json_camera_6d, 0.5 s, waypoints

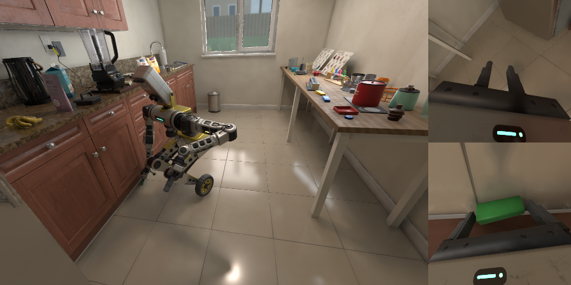R -729 386 1832, -44 81 39, 12 49 -87, 110. L -233 230 878, -34 85 -40, -42 24 87, 32. Base. Camera 1247, -4 -87 -50
{"right": {"position": [-0.729, 0.386, 1.832], "rotation": [0.890, 0.334, 0.309, 0.118, 0.487, -0.866], "gripper": 0.110}, "left": {"position": [-0.233, 0.230, 0.878], "rotation": [-0.841, -0.462, -0.281, -0.423, 0.240, 0.874], "gripper": 0.032}, "base": [0.000, 0.000, 0.000]}

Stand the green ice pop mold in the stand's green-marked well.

{"right": {"position": [-0.728, 0.386, 1.832], "rotation": [0.890, 0.334, 0.310, 0.118, 0.488, -0.865], "gripper": 0.089}, "left": {"position": [-0.233, 0.230, 0.878], "rotation": [-0.841, -0.462, -0.281, -0.423, 0.240, 0.874], "gripper": 0.032}, "base": [0.000, 0.000, 0.000]}
